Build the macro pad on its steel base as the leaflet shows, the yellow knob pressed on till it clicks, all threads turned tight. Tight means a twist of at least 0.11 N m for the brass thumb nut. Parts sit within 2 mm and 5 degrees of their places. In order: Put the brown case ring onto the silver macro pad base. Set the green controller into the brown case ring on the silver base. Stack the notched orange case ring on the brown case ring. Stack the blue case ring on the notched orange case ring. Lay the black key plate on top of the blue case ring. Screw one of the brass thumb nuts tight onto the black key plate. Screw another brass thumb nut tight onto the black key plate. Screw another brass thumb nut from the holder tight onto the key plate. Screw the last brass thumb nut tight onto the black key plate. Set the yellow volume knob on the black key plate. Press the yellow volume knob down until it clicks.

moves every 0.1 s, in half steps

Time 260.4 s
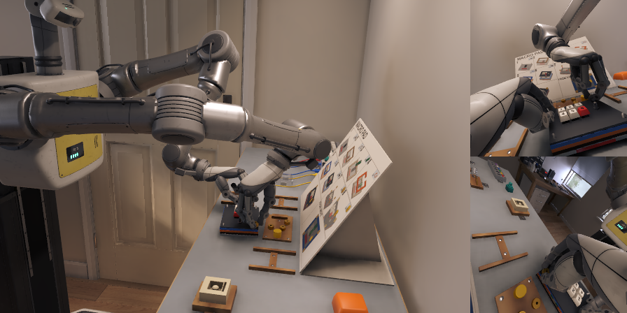C517 R517610464500600499408500462006t517540634i526564636m506561634r489546560e474537432 L510612493551577461415553494000t519448630i525438635m507436634r489455564e488512540

R498498501502464499500t500499500i500500499m499500500
R498498501500422500500i500501500
R498500501500396500500t500499500m500501500
R498498501499384498500i500501500m500502500e493438503
R497498499499382498500t500498500i500502500m500504500
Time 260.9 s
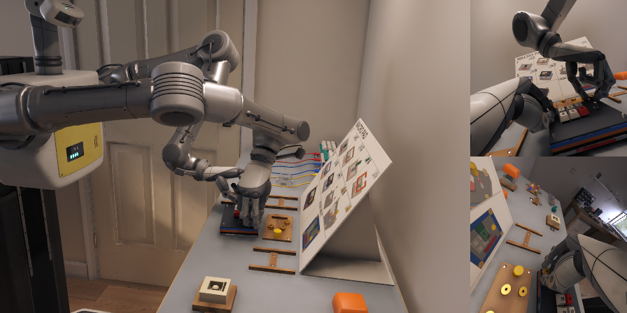C517 R516610464501600501462501408010t516538634i526567636m505562634r489546560e473528432 L510612493551577461415553494000t519448630i525438635m508436634r489455564e488512540

R497498499500380500500t500498500i499502499
R497500499498382501500m500502500
R497498499498382501500i500499500
R497498499500384500500m500499500
R499498498500382500500m500499500e466460427
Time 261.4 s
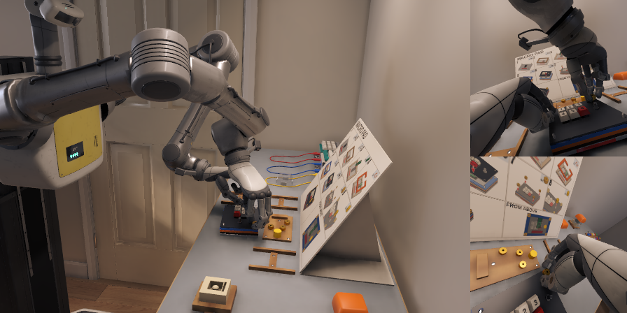C517 R516610464500600500561501421013t516536634i526567635m505565634r489546560e467514422 L510612493551577461415553494000t519448630i525438635m508436634r489455564e488512539

R498500496502384499500i500499500m501501501r500497511
R498498496502382499500t501503500i500496500m501498501
R498500496503386501500i500495500m501497501e455490410
R501498497500406500500t501503500i500495500m501495500
R502498499502436499500i499498499m500499499
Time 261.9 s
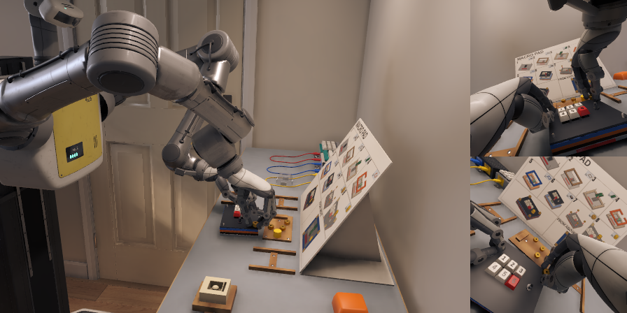C517 R516610463500600499600500503009t516538634i526563636m507563636r489543571e457508402 L510612493551577461415553494000t519448630i525438635m508436634r489455564e488512540

R500500500502486499500t501511496i498494497m500496497r500501498
R500500500503534501500t502519492i498491496m499492495r500500497
R501500502503578501500t502518493r500500497
R502498504500606500500t502518493i498489496m500491496r500500497
R502498504497618499500t502519493m500493497r500500497e547514595
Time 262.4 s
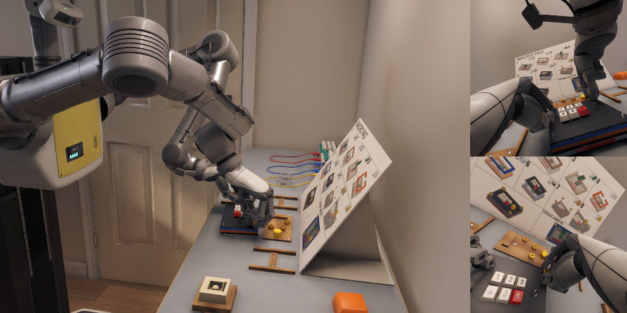C517 R515610464499600501589501455006t517540633i526563635m507561634r489544567e461510407 L510612493551577461415553494000t519448630i525438635m508436634r489455564e488512540

R502498504498622501500t502520493r500500497
R502498504498622501500t502520492r500500497
R501498502498622501500t501520492r500501497
R501498502498620501500t501519492r500501497
R501500502498622501500t501519493i498489496m500494498r500501497
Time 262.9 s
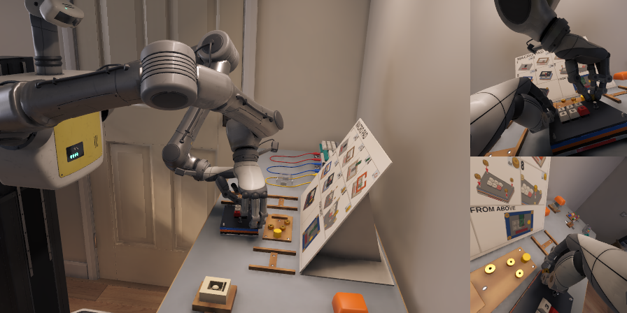C517 R516610464500600501505501400006t517540633i526563635m506561634r489545562e470519427 L510612493551577461415553494000t519448630i525438635m508436634r489455564e488512539

R503500501500622500500t501519493r500501498
R502498499500620500500t501519493i497488496r500501499
R500500500500618500500t501519493m500493497r500502499e512552523
R500500500500614500500t501519493e508542514
R500498500500596500500t501520492m500494497
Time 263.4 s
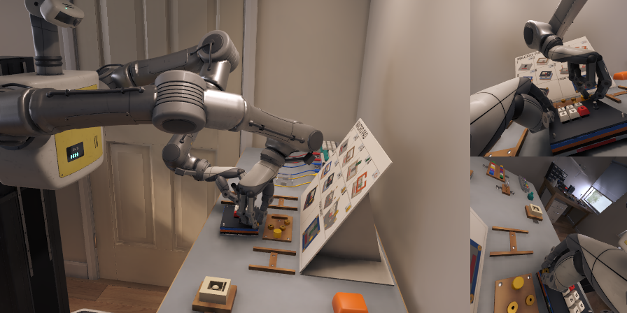C517 R516610464501600500417501444006t517540634i526564636m507560634r489547560e474532433 L510612493551577461415553494000t519448630i525438635m507436634r489455564e488512540

R499498498501570502500t501519492
R499498498501538502500t501519492
Rt501520492
Rt501520492
Rt501520492
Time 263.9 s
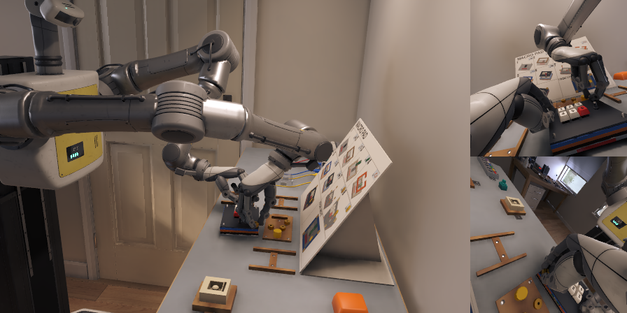C517 R517610464500600500406500466006t517540633i526563635m507561634r489547560e474536432 L510612493551577461415553494000t519448630i525438635m508436634r489455564e488512540

R498498501501496497500t501515495i498491497m500496498
R498498501501476497500t500505498i499497499m500499499
R498498501500452500500t500499500i500501500m500501500
R498500501500420500500
R496500502500396500500t500499500m500501500
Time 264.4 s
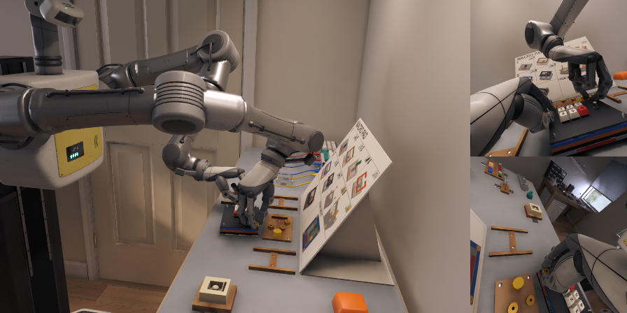C517 R516610464501600501428501431009t517538634i526566636m507562634r489547560e474532433 L510612493551577461415553494000t519448630i525438635m508436634r489455564e488512540

R497498499500384500500i500500499m500501500
R497498499497382499500t500497500i500502500m500503500e488436496
R497500499499382498500i500502500m500503500
R498498501500382500500m500503500
R499498498500384500500m500501500
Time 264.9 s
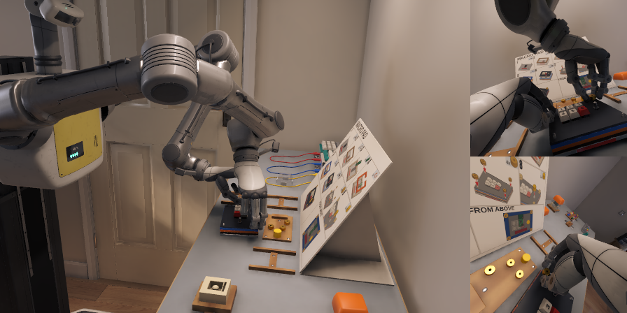C517 R516610464500600501524501403015t516536634i526568636m507566635r489547560e470516429 L510612493551577461415553494000t519448630i525438635m508436634r489455564e488512539

R499500498500384500500
R497500497500384500500m500499500e468462431
R497500497500382500500t500500501i499497500m500500501r500496511
R499498498500382500500t500502501i499494500m500497501
R501500497500386500500t500503501i500494500m500496501r500498509e459494411
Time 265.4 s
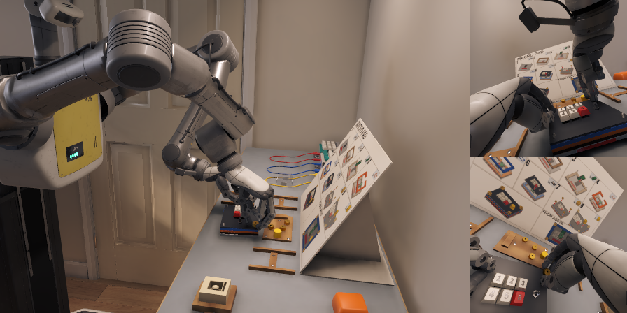C517 R516610464499600500593501463013t516536634i525565636m507566636r489543569e461507411 L510612493551577461415553494000t519448630i525438635m508436634r489455564e488512540

R500500496502408499500t501505500i500493500m500500499
R499500498502436499500t500503500i500499499m500502499
R500500500502486499500t501508498i499494498m500495498r500500499
R502502499503536501500t501515494i498490496m500489497r500500497
R501502502503580501500t502518493i498488496m499488496e530504557
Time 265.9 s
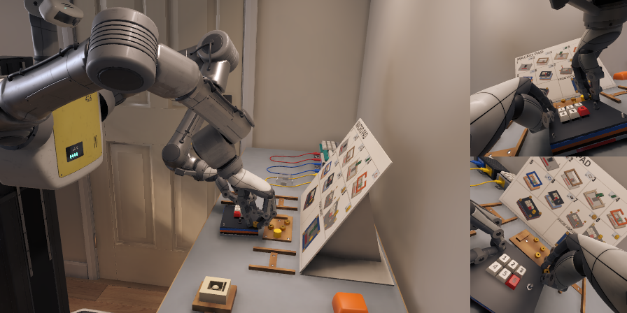C517 R516610463499600501600501491006t517540634i526561636m507563635r489543569e457507402 L510612493551577461415553494000t519448630i525438635m508436634r489455564e488512540

R501500502500606500500t502520492i497488495m499489495r500500497
R501500502498616501500t502521492m499489495r500500497
R501500502498620501500t502521492r500500497
R501500502498620501500t502521492r500500497
R499500503498618501500t502521491r500501497e535544574
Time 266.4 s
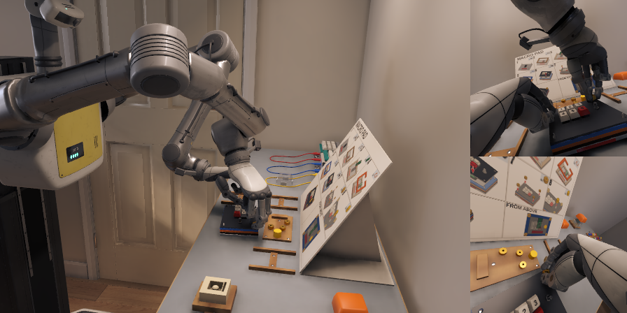C517 R516610464500600501544501410005t517540634i526561635m506562635r489543565e467512422 L510612493551577461415553494000t519448630i525438635m508436634r489455564e488512540

R499500503498618501500t502521491r500501497
R498500501500618500500t502521492r500501497
R500500500500618500500t501520492
R500500500500618500500t501520492r500501498
R501500502500616500500t501520492
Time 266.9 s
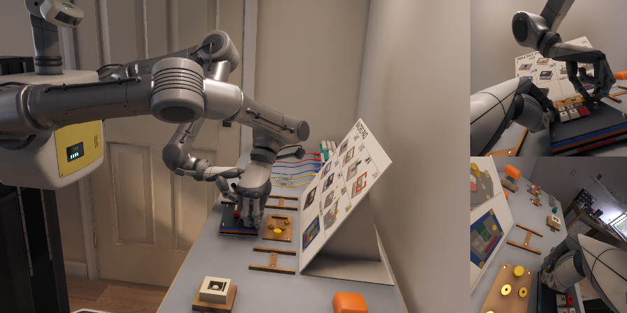C517 R516610464501600500444500417005t517540634i526561635m506562635r489545561e473526433 L510612493551577461415553494000t519448630i525438635m507436635r489455564e488512540

R501500502500614500500t501520492r500502499
R500500500500594500500t501520492
R500500500502566499500t501515495i498491497m500492497
R499500503502514499500t500505498i499497499m500497499r500499500
R497500503502464499500t500499500i500501500m500501500e498480512
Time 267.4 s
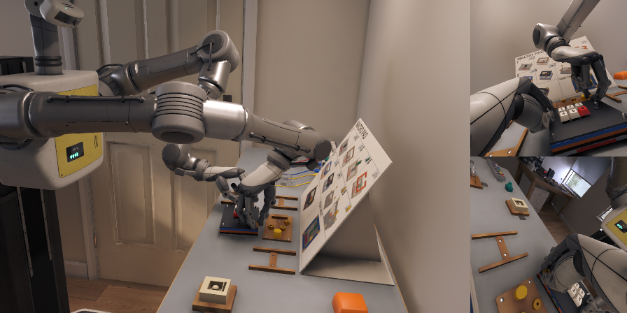C517 R516610464500600500410500457007t517540634i526563636m506562635r489546560e474536432 L510612493551577461415553494000t519448630i525438635m507436635r489455564e488512540

R497500503499420498500
R497498503499394498500m500501500
R498498501500380500500t500500499i499500499m500502500
R499498498500378500500t500497500i499501499m500504500
R499500498500378500500t499496500i499501499m500505500
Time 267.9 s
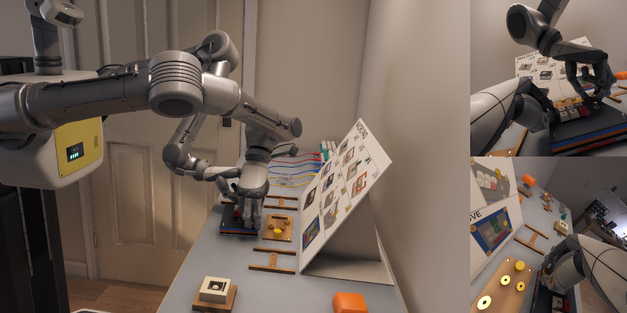C517 R516610464500600501481501402012t516537633i526566635m506565635r489546560e472523433 L510612493551577461415553494000t519448630i525438635m507436635r489455564e488512540

R497498499500378500500t500497500
R497498499500380500500t500499500i500501500m500501500
R499498498499378498500m500499500e471448445
R499498498499380498500r500499503
R497498497500380500500t500499501i500499500m501500500r500498511
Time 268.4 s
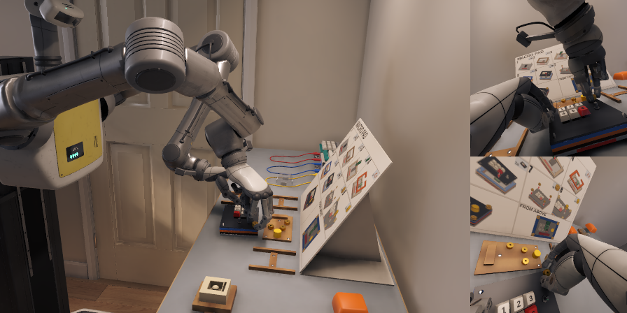C517 R516610464500600500576500435015t516536633i526567635m506567635r489545562e466510420 L510612493551577461415553494000t519448630i525438635m507436635r489455564e488512540

R498500496500380500500t500502501i500496500m501497500
R498500496502384499500m501496500
R498500496502404499500t501504500i500496500m500496500e464498426
R500500496502434499500t500499500i500496500m500498500
R502500499502484499500i500495500m500501500
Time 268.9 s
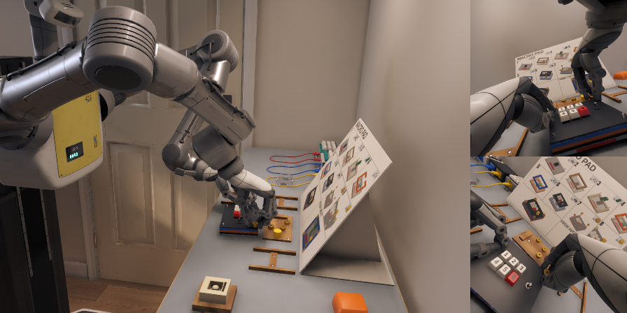C517 R516610463499600500600501509010t516536634i526562636m507564635r489544571e457507402 L510612493551577461415553494000t519448630i525438635m507436635r489455564e488512540

R501500502502534499500t501506498i499498499m500498499
R499500503500578500500t502516496i498496498m500494498r500500497
R499500503500604500500t502520494i498494497m499492497e541508580
R502500504500616500500t502519493i498491496r500500497
R501500502498620501500t502520492i498490496m499491496r500500497
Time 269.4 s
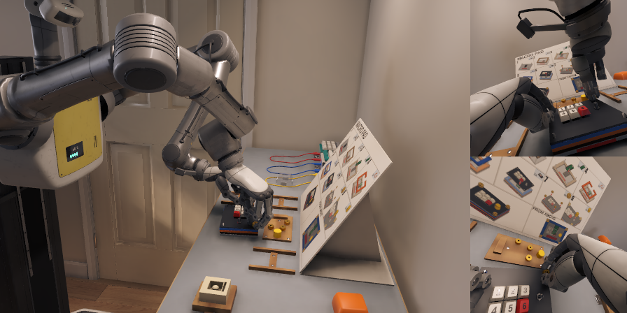C517 R516610464500600502578501437006t517540634i526561635m506563635r489544568e463508414 L510612493551577461415553494000t519448630i525438635m507436635r489455564e488512540

R501500502498622501500t502521491r500500497
R501500502498622501500t502521492r500500497
R501500502498620501500t502520492m500491495r500501497
R500500500500618500500t501520492m500490495r500501497e525556552
R500500500500618500500t501520492r500501497
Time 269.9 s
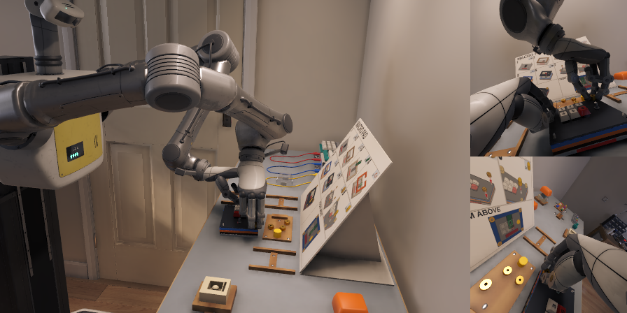C517 R516610464501600501483501401006t517540634i526562635m506563635r489545563e471520430 L510612493551577461415553494000t519448630i525438635m507436635r489455564e488512539

R500500500500618500500t501519492
R501500502500618500500t501519492r500501498
R500500500500612500500t501519493i497489496
R500500500500594500500t501519493r500501499
R500498500500568500500t501519493
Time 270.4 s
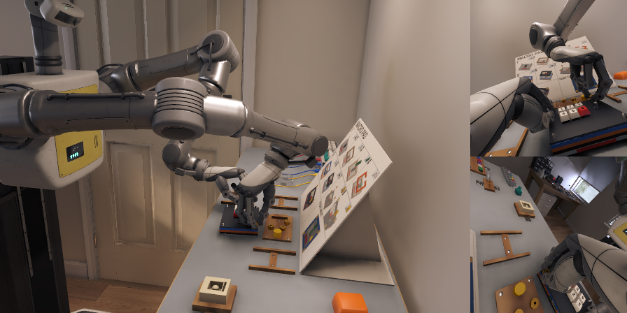C517 R517610464501600499410500456006t517541634i526562635m506563635r489546560e474535432 L510612493551577461415553494000t519448630i525438635m507436635r489455564e488512540

R499498503502538499500t501519493
Rt500519493
R499500503t500519493
R499500503500498500500t500519493
Rt500519493
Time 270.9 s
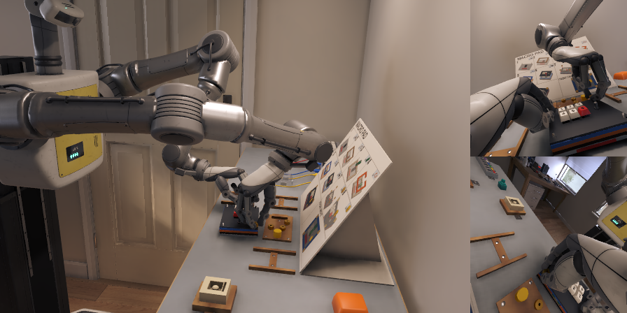C517 R517610464500600500406500467006t517540634i525562635m506563635r489546560e474537431 L510612493551577461415553494000t519448630i525438635m507436635r489455564e488512540

Rt500519493
R498500501500500500500t500519493
Rt500519492
Rt500519493
Rt500519493
R498500501500500500500t500519493
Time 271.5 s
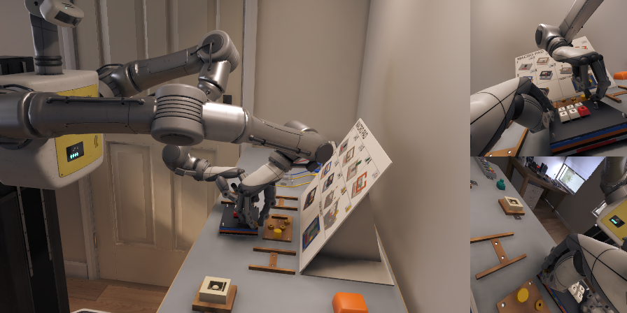C517 R516610464500600499405500468006t517540634i525562635m506563635r489546560e474537431 L510612493551577461415553494000t519448630i525438635m507436635r489455564e488512540

Rt500519493
Rt499519493
Rt499519492
Rt499519493i498490496m500491496
R499498503501480497500t499509497i499495498m500496498
R500498504501456497500t500500501i500501500m499500500
R498500505501428497500t500499500m500501500
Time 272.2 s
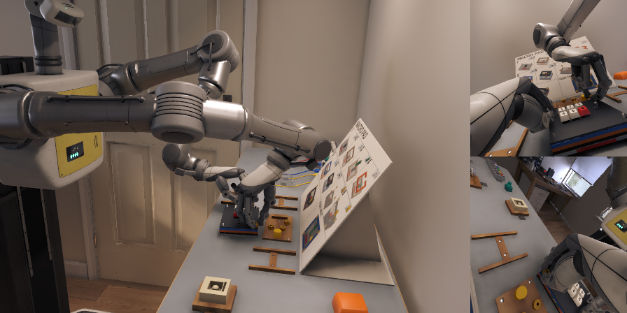C517 R516610464501600500410501456008t517539634i526563635m506563635r489546560e474536432 L510612493551577461415553494000t519448630i525438635m507436635r489455564e488512540

R497500503500402500500
R496500502500384500500t500499499i499499499m500501500
R498498501498378501500t500498500i499499499m500502500
R497498499499378498500t500497500i499501499m500504500
R499500498499378498500t499497500m500503500
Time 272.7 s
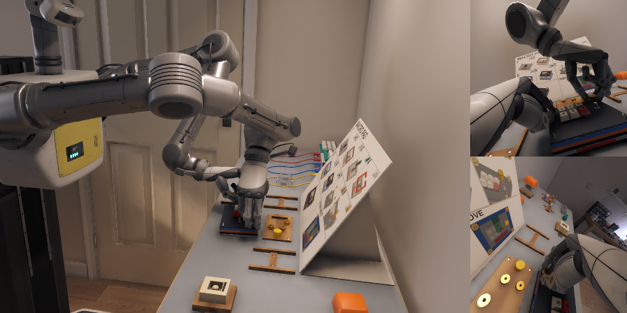C517 R516610464501600501483501402012t516537634i525566635m506566635r489546560e472522431 L510612493551577461415553494000t519448630i525438635m507436635r489455564e488512540

R497500499500378500500t499497500m500501500e477442460
R497500497498380501500m500499500
R497500497498380501500
R498500496500378500500t499497501i501502501m501501501r500499502
R498500496500380500500t500501501i501498501m501498501r500497511
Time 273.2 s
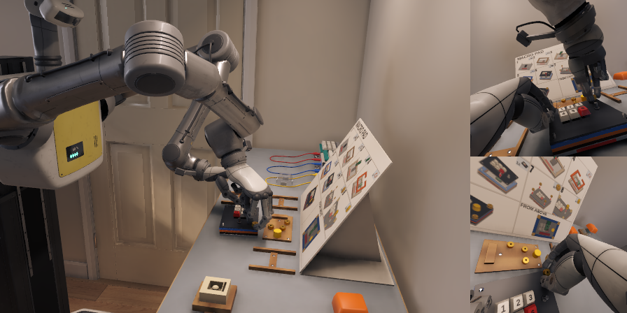C517 R516610464499600501577501436015t516535634i525567635m506567635r489546560e465510416 L510612493551577461415553494000t519448630i525438635m507436635r489455564e488512540

R497500497502380499500t500503500i501496500m500496500e456486408
R497500497502394499500t501504500i500494500m500494500
R498500496501416497500t501504500i500494500m500499500
R499500498501460497500t500499500i500495500
R498502501500512500500t500504499i499497499m500496499
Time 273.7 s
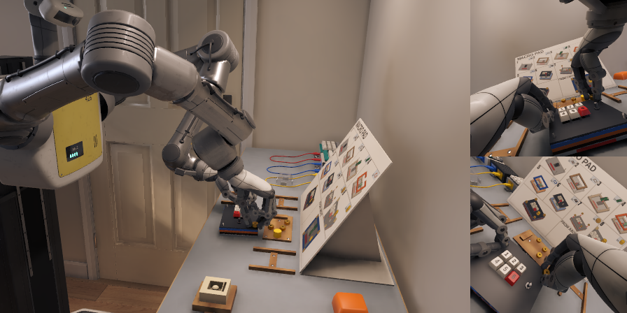C517 R515610463500600500600500508010t516537635i526562636m507564636r489543571e456508400 L510612493551577461415553494000t519448630i525438635m507436635r489455564e488512540

R499502503500562500500t501513496i498494497m499492497r500501498
R499502503500596500500t502520493i497491496m499489495r500500497e538504573
R499502503500612500500t502522491i498489495m499488494r500500497
R498500501498618501500t502521491i498491496r500500497
R498500501498620501500t502521492m499485493r500500497
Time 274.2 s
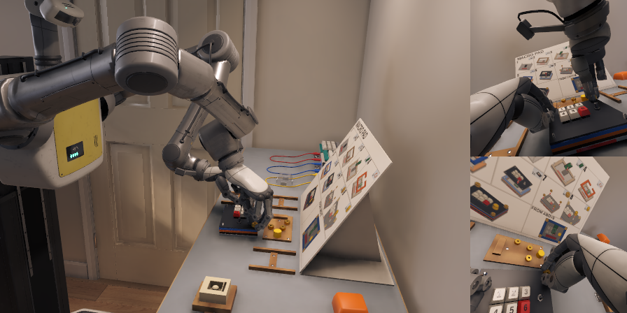C517 R516610464500600502576501435007t517539634i525559634m507566637r489544567e464510416 L510612493551577461415553494000t519448630i525438635m508436635r489455564e488512539

R498500501498620501500t502520493i498493498m499483492r500500497
R501500502498620501500t501520492i498491497m500487493r500501497
R501500502498618501500t501520493r500501497
R501500502500618500500t501519492r500501497e522560545
R501500502500616500500t501519492m499486493
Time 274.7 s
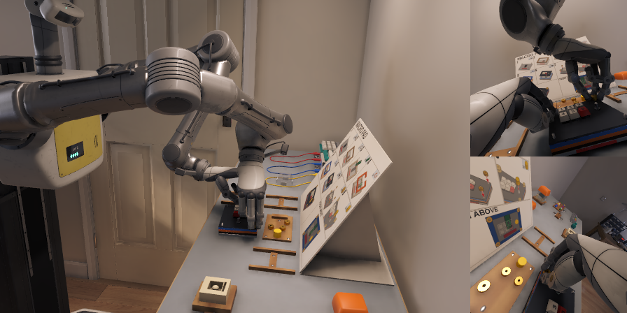C517 R516610464501600500481500402006t517540633i526560635m507565636r489545562e472523431 L510612493551577461415553494000t519448630i525438635m508436635r489455564e488512539

R501500502502618499500t501519493m499485493r500501498
R502500504502618499500t501518493i498492497
R500502504503604501500t501518493i498493497m498482492r500502499
R497504508504582500500t501517493
R496504510504538498500t500511495i500499499m496482492r500500501
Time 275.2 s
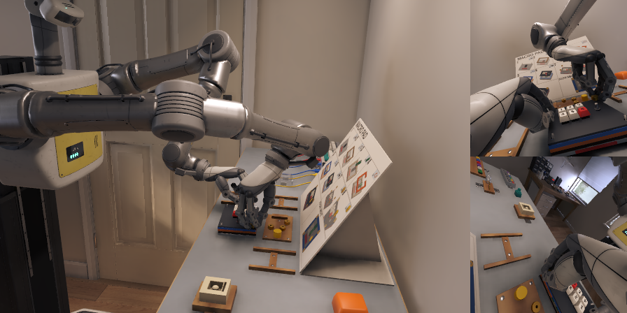C517 R517610462500600498410499456000t518546632i524555633m512571639r489547560e474536431 L510612493551577462415553494000t519448630i525438635m507436634r489455564e488512540

R495504515504486498500t499501499i501504500m495488494r500498505
R496504517504438498500t498490502i501509501m496495496r500498507
R496504517504404500500t498488503i501510502m496497497r500498509
R494502513503386501500t498487503m497496497e494442511
R497500508502380499500t499493501m498494497
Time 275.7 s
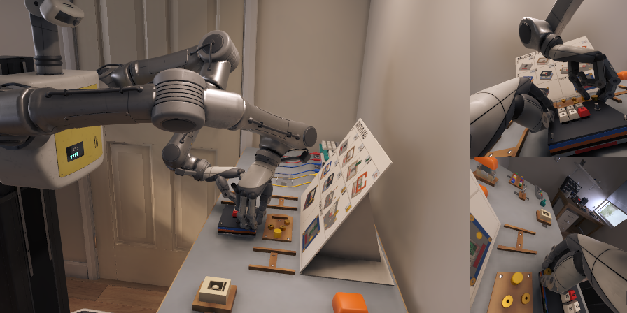C517 R516610464500600500444500417017t516535634i526566635m508571636r489544570e473529433 L510612493551577461415553494000t519448630i525438635m507436634r489455564e488512540

R498498501502378499500t500498500m498493497
R499500498500378500500
R499500498500380500500t500500501m499495499
R499500498500380500500
R499500498500382500500
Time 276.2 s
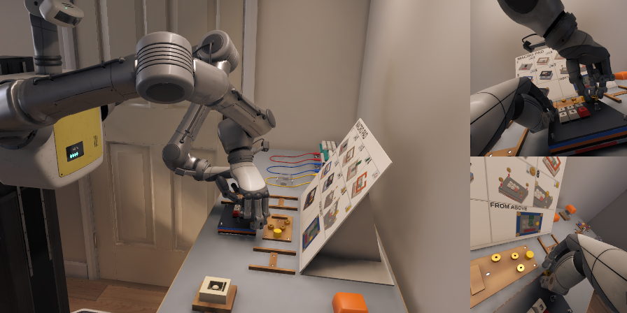C517 R516610464500600501545501411015t516535634i526567635m506565634r489544571e468514423 L510612493551577461415553494000t519448630i525438635m507436635r489455564e488512540

R499500498500382500500m500499500
R498502496500382500500t500503500i500497500m501502501e460476417
R498502496500380500500i500495500
R498502494502396499500t500501500
R500502494502420499500i500495500m500501500
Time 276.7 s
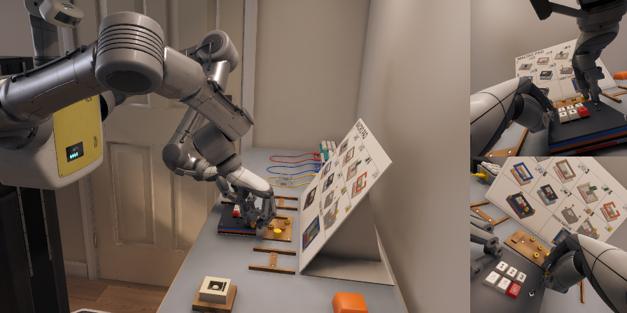C517 R515610464499600500600501491013t516536635i526563635m507566635r489544571e458509403 L510612493551577461415553494000t519448630i525438635m507436635r489455564e488512540

R501502493501464497500i500495500
R503502497502514499500i500495500
R502502499502562499500i500495500e524500544
R501502502500596500500t501511497i499497498m500496499r500500499
R502502504500616500500t502520494i498494497m500492497r500500497
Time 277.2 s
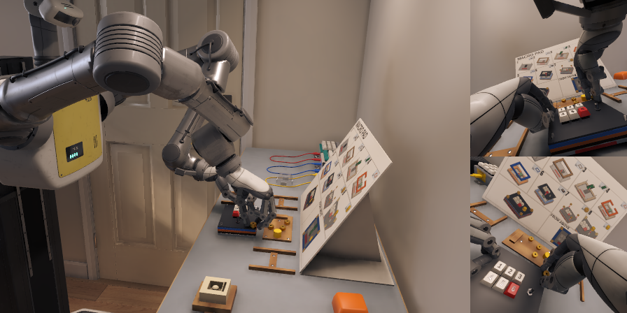C517 R515610463499600501596501472011t516535635i526557636m507566635r489544571e460509406 L510612493551577461415553494000t519448630i525438635m507436635r489455564e488512540

R502502504498622501500t503525491i497491495m500490496
R503502501497622499500t502523492r500500497
R503500501497620499500t502522492i497490496m499492497r500500497e537540580
R503500501498620501500t502522492r500500497
R500500500498622501500t501519492i499492497m499489495r500500497
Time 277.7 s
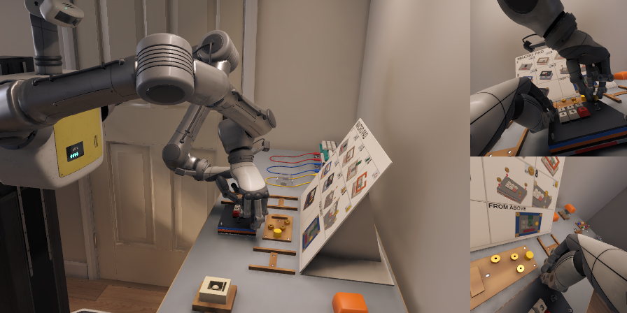C517 R516610464500600501524501403003t517541634i524555634m506565635r489544566e470517426 L510612493551577461415553494000t519448630i525438635m507436635r489455564e488512539

R500500500500620500500t501519493i499492497r500501497
R499502503500618500500t501518493m500487494r500501497
R501500502500618500500t500517493i499498499m500485493r500501497
R501502502500618500500t500516493i500503501m500485493r500501498
R500502500502604499500t499515494i501504502m500486494
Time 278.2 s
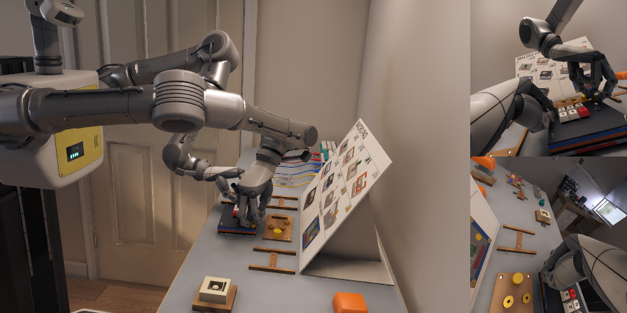C517 R516610464501600499427500432000t518545632i523548631m507568636r489545561e474533432 L510612493551577461415553494000t519448630i525438635m507436635r489455564e488512539

R499502503502580499500t499514495m499484493r500501499
R497502503502550499500t498513495m499483493
R498502505502522499500t498513495i501504502m499481492
Rt498513495m499480491
Rt498513495m499481491
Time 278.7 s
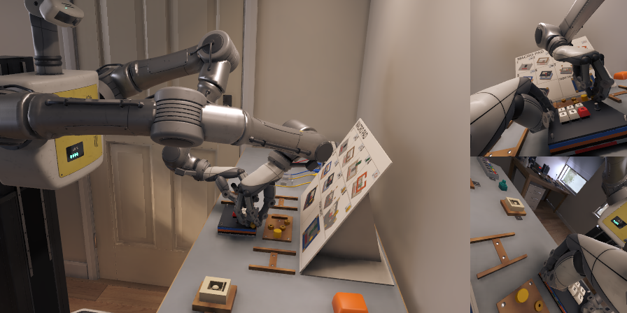C517 R516610463501600499406500466000t518545632i524549632m507569636r489546560e474538430 L510612493551577462415553494000t519448630i525438635m507436635r489455564e488512540

R498500501500500500500t497513495i501505502
Rt497513495
R499500503t497513494i501506502
Rt497513494m498482491
Rt496513495m498483492
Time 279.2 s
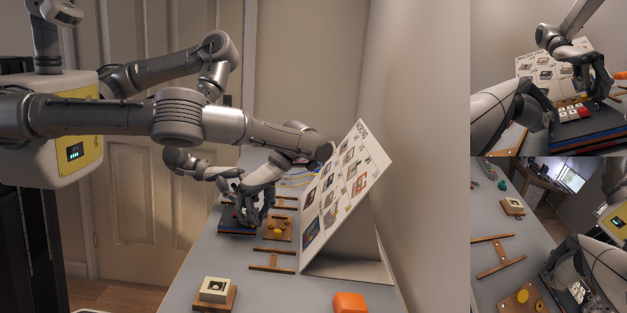C517 R516610463500600499406500467000t518545632i524549632m507568636r489546560e474538430 L510612493551577461415553494000t519448630i525438635m507436635r489455564e488512540

R498500501500500500500t496512495m499481491
R498500501t501516494i499497499m501484493
Rt503515493i499497499
Ri500498499
R500500500500500500500t503515493
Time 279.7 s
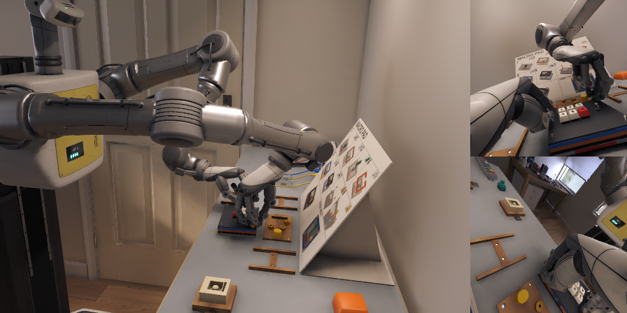C517 R516610463500600499406500467000t517543633i524550632m507568636r489546560e474538430 L510612493551577461415553494000t519448630i525438635m507436635r489455564e488512540

Rt503515493i500499499
R499500498t503514493i500500499
Rt503513493
R499500498500494500500t502508495i500501500m499488495
R499504503502472499500t500498499i501503501m500496498
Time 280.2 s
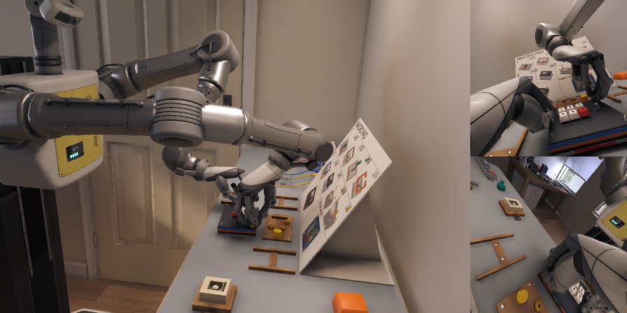C517 R516610463500600499406500467000t518545630i525552632m507567636r489546560e474538430 L510612493551577461415553494000t519448630i525438635m507436635r489455564e488512540

R499506507502448499500t499493501i502505502m500501500e502472525
R497504508502418499500t499493501i502506502
R496504506500396500500m500501500
R496504502500384500500i501504501m500501500
R497504499500380500500i501504501m500503500e485434491
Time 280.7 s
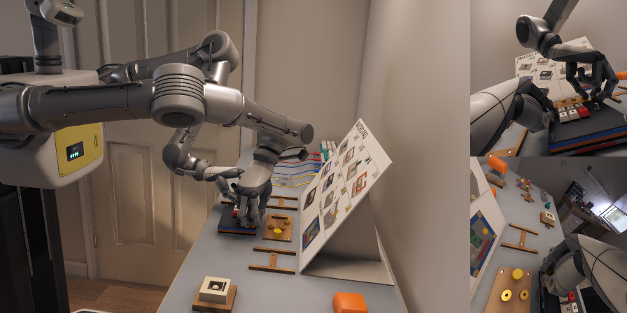C517 R516610464500600500451501413009t517537631i527556633m506569635r489546560e473527433 L510612493551577461415553494000t519448630i525438635m507436635r489455564e488512539

R497502497500378500500i500502500
R497502497500380500500m501504501e481450458
R497498499500380500500t500500501i499501500m501500500r500499501
R499498498500382500500m500498500r500499502
R499498498500384500500t500501501m500497500
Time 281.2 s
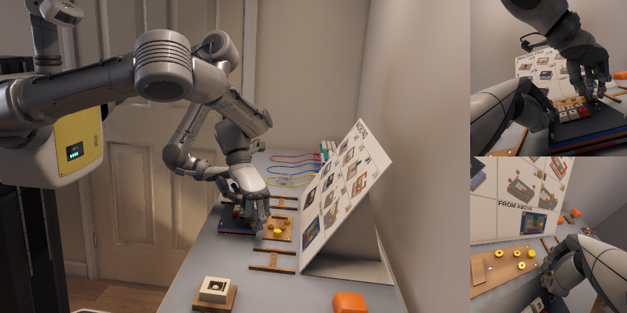C517 R516611464499600500553501415012t517537632i526559633m507572636r489545561e467513422 L510612493551577461415553494000t519448630i525438635m507436635r489455564e488512540

R498500496502384499500t499493502i500505502r500498510
R498500496502384499500i500501502m500495499
R498502494502386499500m500494500
R500502496502404499500t499497501i499496500e462500427
R500502496502434499500i499495500m500495500
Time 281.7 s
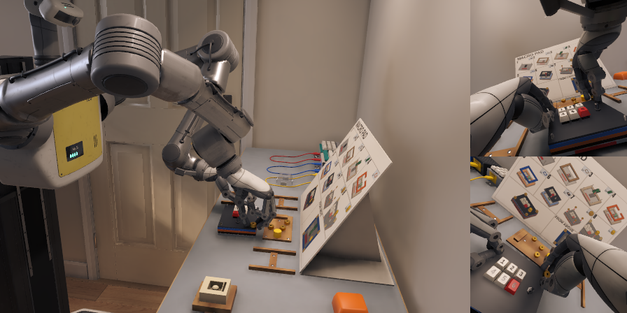C517 R515610464499600500600501497013t516533633i526560635m507565636r489543571e458509402 L510612493551577461415553494000t519448630i525438635m507436635r489455564e488512540

R501502497502486499500i499495500m500494500
R501502497502536499500i499500500m500494500
R501504502502580499500m500494500
R502504504500606500500t500503500i499496499m500498499e546512581
R500504504500620500500t501512497i499491497m499495496r500500498
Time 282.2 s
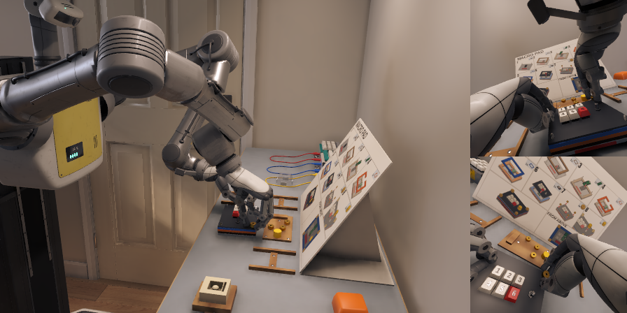C517 R515610463500600501594501465012t515532634i525559636m507560637r489543571e461510407 L510612493551577462415553494000t519448630i525438635m507436635r489455564e488512540

R500504504498624501500t502519495i498488496m499491494r500500497
R500504504498624501500t501518494m499488493r500500497
R500502504498622501500t501517495m499485493r500500497e536544583
R497502503500622500500t501515495m498483492r500500497
R497502503500622500500t500514495i500498499m498482491r500500497
